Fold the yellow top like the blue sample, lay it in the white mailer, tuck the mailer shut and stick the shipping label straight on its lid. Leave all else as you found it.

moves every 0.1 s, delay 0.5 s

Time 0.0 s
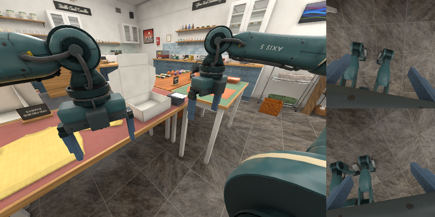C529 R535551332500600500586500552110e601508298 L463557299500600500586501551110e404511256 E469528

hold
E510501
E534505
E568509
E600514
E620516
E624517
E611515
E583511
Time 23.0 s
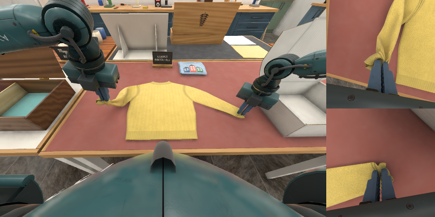C549 R586596324500600501576501436006e616501267 L452565316482597515598519493002e391517291 E500549

L528511497499515506500e533499516
L527512497499514506500
L527513496499514506500
L527514496498514507500
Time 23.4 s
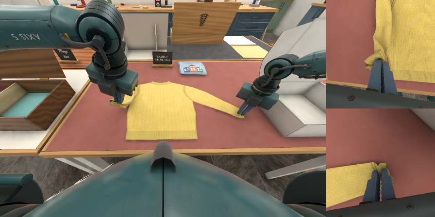C549 R586596324500600501576501436006e616501267 L464567314477595519592528472002e404511298 E500549

L526515497498513507500
L525517497498512506500
L524518497498512506500
L523519498498512506500
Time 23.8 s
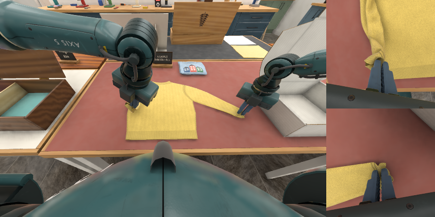C549 R586595324500600501576501436006e616501267 L476571313472593523581536453002e419511304 E500549

L522520497498511505500
L518518498499509504500
L515515498499508504500
L511512499499506503500
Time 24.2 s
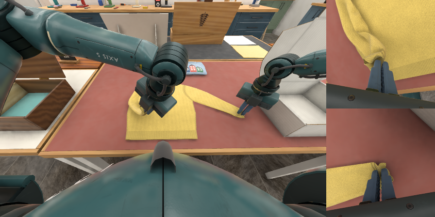C549 R586595324500600501576501436006e616501267 L487578311467591526566541438002e434514309 E500549

L508508499499504502500
L504505500
L501502500
hold
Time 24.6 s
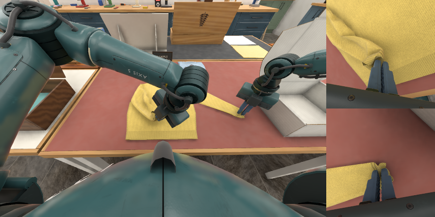C549 R586595324500600501576501436006e616501267 L495586310464589529553545428002e446518310 E500549

hold
hold
L500500500500500501528
hold
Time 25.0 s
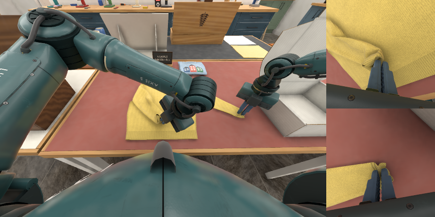C549 R586595324500600501576501436006e616501267 L498589310464588530548545425002e449519310 E500549

L501500500500500500500
hold
hold
hold
hold
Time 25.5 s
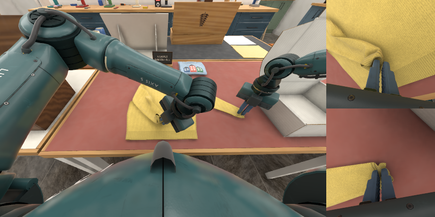C549 R586595324500600501576501436006e616501267 L498589310463588530548546425015e449519310 E500549

L502497498e503493498
L504492495e506486496
L506486493e508479493
L506481494499499499500
L502476501498497496500
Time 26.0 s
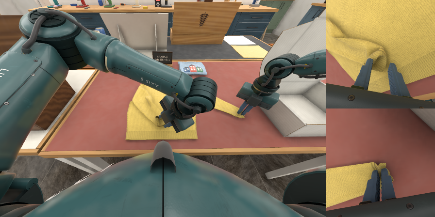C549 R586595324500600501576501436006e616501267 L498589309463588530548545425030e449519310 E500549

L496473509497494492500
L492475514496492489500
L491479516496491489500
L490483518496490490500
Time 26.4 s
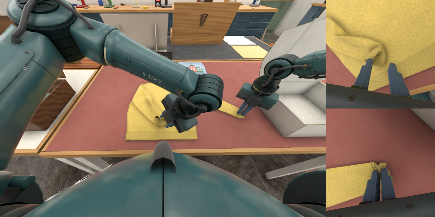C549 R586596324500600501576501436006e616501267 L500584307464588529548545425030e451512308 E500549

L489486520496490490500
L485488522496489491500
L482489524496489491500
L480491526496489492500
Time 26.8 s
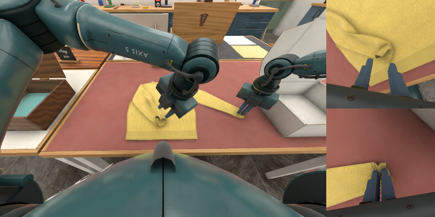C549 R586596324500600501576501436006e616501267 L498573312474594521562533429030e439509307 E500549

L478492527496489493500
L477493526497490494500
L476494526497491495500
L476495526497492496500e483502494
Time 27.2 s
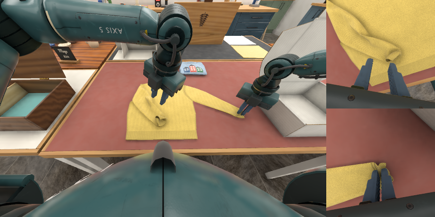C549 R586596324500600501576501436006e616501267 L492567321485598512576519439030e426511306 E500549

L476496525498492496500
L475497525498492497500
L475498525498492498500
L478499522499493498500
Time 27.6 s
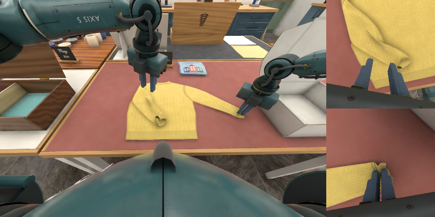C549 R586596324500600501576501436006e616501267 L482564332493600505586508450030e416514304 E500549

L482500518499495499500
L487500514500497499500
R500503500499500500495 L491500510500498500500
L495500505
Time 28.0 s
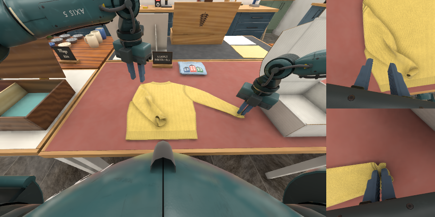C549 R586595324500600501576501436006e616501267 L471563343498600501592502461030e410515303 E500549

L499501502500499500500
L500500500
hold
hold
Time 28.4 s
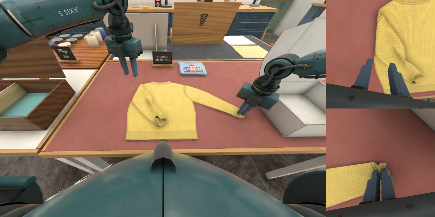C549 R586595324500600500576500436005e616501267 L465562349500600500594500466030e408517302 E500549

hold
R499499499500499500500 L501501501
R497494499500498501500 L501502502
R495488498501496501500 L501503503500499500500
R492483497501495501500 L501503504
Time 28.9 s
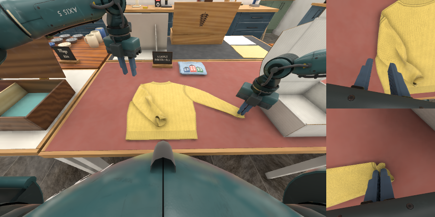C549 R586595324500600500576500436003e616501267 L464562350500600500594500467030e408517302 E500549

R488479496501493501500 L501504505500498500500
R486476496501491502500 L501505506500498500500
R483475495501489502500 L501506506500498500500
R481476494502488502500 L501505505500498500500
R480478494502487502500 L501505505500498500500
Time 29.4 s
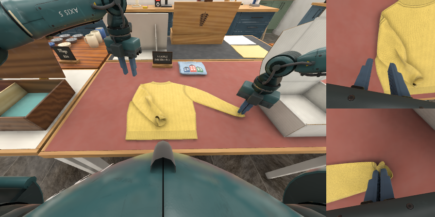C549 R584592323499600501579501439003e616499265 L465563351500600500595500468030e409517302 E500549

R479479494502487503500 L501505506500498500500
R477480494502486503500 L502505506500498500500
R476483493503485502500 L502505506500498500500
R476486493503485502500 L501505506500498500500
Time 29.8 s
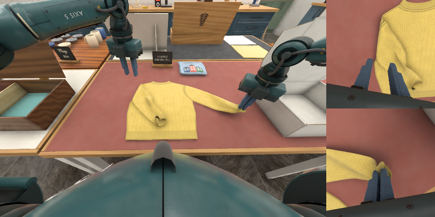C549 R578581321496600503587504451003e616497261 L465565353500600500596500470030e410518303 E500549

R476489493503485502500 L501505505500498500500
R476492494503484502500 L501505506500498500500
R476494493503484502500 L501505506500498500500
R476495493504485503500 L501505506500498500500
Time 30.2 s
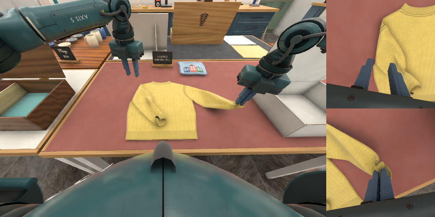C549 R568572319492600505595509470003e615495259 L466567355500600500596500473030e412519305 E500549

R476496493504485503500 L501505506501498500500
R475498494504485502500 L502505506501498500500
R475500494504485501500 L501505505500498500500
R476503493505485502500 L501506505500498500500
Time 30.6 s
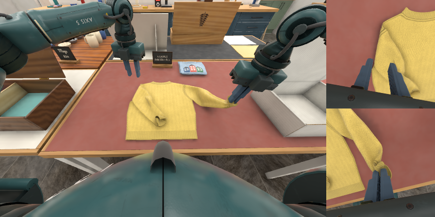C549 R558568316488599508599512493003e614493260 L466569358499600500597500476030e414520306 E500549

R476506493505485502500 L501506506500498500500
R476509493505485501500 L501505506500498500500
R476510494505485501500 L501505506500498500500
R476511493505486501500e492502515 L502505505500498500500
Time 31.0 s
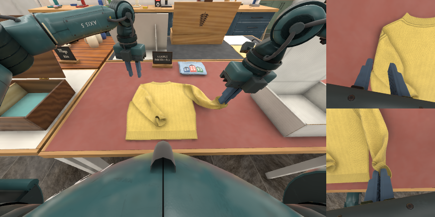C549 R547566314483598510598515516003e611491263 L467571361499600500598501479030e416522307 E500549

R476512494505486501500e494507519 L502505505500498500500
R477513493505485501500e494510521 L501505506500498500500
R476514493506485501500e492510521 L501505506500498500500
R476517493506486501500e489509522 L501505506500498500500
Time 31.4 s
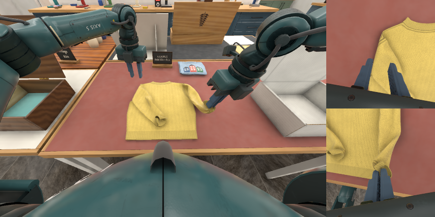C549 R536569311479597514591514539003e607490267 L467574363499600500598501482030e418523307 E500549

R477518494505486501500e488512524 L501505506500498500500
R478519494505486501500e485510523 L501505506
R479520494506487501500e481506521 L502505505500498500500
R482519495505489501500e483508518 L501504505
